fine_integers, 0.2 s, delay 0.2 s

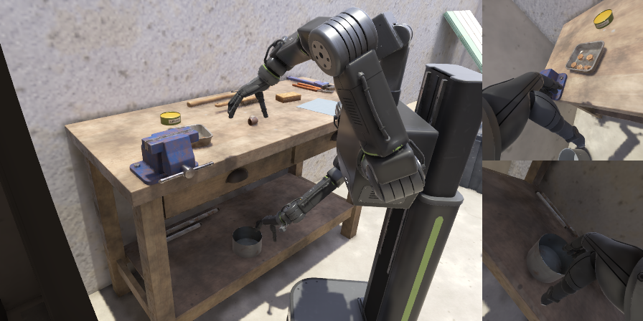R 330 -316 385, 13 -5 -99, 87 -47 14, 81, tips 13 -8 104, 18 87 105, 3 87 105, -10 85 102, -23 85 88. L 405 -73 1026, 0 0 -100, -100 0 0, 81, tips 13 10 103, 18 -89 104, 3 -90 105, -11 -90 102, -24 -88 86. Camera 350 855 1342, 7 -89 -45, -100 -9 1
33020,-31639,38462,26014,15484,1274,8060,1257,-788,10395,1752,8675,10501,330,8672,10516,-1032,8513,10220,-2307,8454,8761,40458,-7283,102611,22207,-22217,-50,8060,1264,1033,10331,1774,-8902,10426,333,-8951,10525,-1054,-9010,10210,-2364,-8787,8574

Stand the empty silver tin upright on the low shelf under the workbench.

27383,-28499,40335,26024,15487,1316,8060,1250,-1058,10313,1750,8921,10371,332,8930,10477,-1031,9005,10230,-2318,8802,8531,40499,-7270,102608,22206,-22220,-21,8060,1264,1033,10331,1774,-8902,10426,333,-8951,10525,-1054,-9011,10210,-2364,-8787,8574
